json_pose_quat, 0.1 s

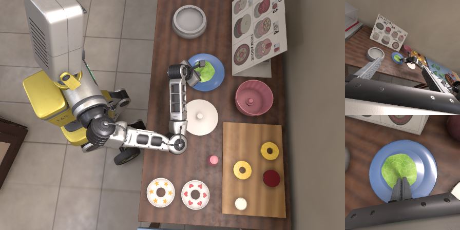R 529 -135 33, 56 3 -82, 5 -100 0, 3. L 306 292 435, 61 -70 -37, -60 -71 36, 110. Base. Camera 197 -490 1109, 12 22 -97, 87 -49 -1
{"right": {"position": [0.529, -0.135, 0.033], "rotation": [0.008, -0.955, -0.023, -0.296], "gripper": 0.003}, "left": {"position": [0.306, 0.292, 0.435], "rotation": [0.329, 0.807, -0.190, 0.453], "gripper": 0.110}, "base": [0.000, 0.000, 0.000]}

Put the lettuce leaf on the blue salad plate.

{"right": {"position": [0.529, -0.137, 0.021], "rotation": [0.009, -0.955, -0.022, -0.296], "gripper": 0.004}}
